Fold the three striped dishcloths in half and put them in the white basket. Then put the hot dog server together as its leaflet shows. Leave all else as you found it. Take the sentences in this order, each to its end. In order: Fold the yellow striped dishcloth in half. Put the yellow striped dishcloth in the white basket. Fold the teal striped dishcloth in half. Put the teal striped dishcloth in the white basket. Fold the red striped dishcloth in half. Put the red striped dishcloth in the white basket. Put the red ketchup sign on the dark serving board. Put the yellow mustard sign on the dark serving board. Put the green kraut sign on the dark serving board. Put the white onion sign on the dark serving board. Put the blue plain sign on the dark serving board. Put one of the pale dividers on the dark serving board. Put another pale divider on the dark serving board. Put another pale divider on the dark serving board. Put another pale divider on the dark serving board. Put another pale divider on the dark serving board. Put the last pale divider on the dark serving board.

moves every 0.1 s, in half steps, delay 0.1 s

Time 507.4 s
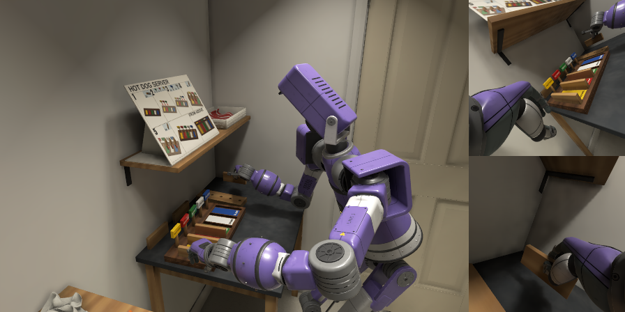C519 R498672630475586544504456590007t524563611i519588625m504581626r487574622e578666564 L469664451481594529553535423028t514475625i521432625m504432625r487431622e548608377

R502498436498496501500
R501498437498496501500
R500498436500496500500e509510476
R497498435500496500500
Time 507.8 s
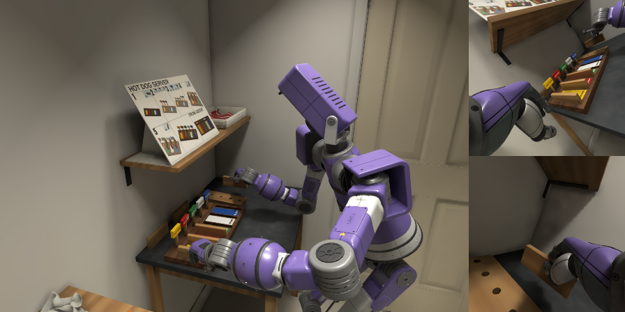C519 R498672618473586542501456590007t524563611i519588625m504581626r487574622e580668559 L469664451481594529553535423028t514475625i521432625m504432625r487431622e548608377

R492500436498496501500e501506482
R489498438e500500500
R490500443e496500498
R488502444e490502483
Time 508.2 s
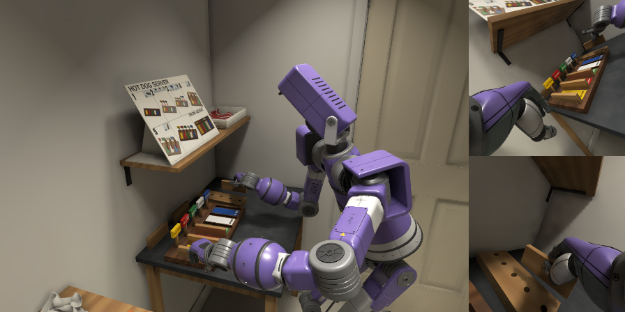C519 R497671604472586542500457590007t524563611i519588625m504581626r487574622e581669556 L469664451481594529553535423028t514475625i521432625m504432625r487431622e548608377

R486506444e486504481
R483510443e486500498
R481514444e484500495
R481516444e483502480
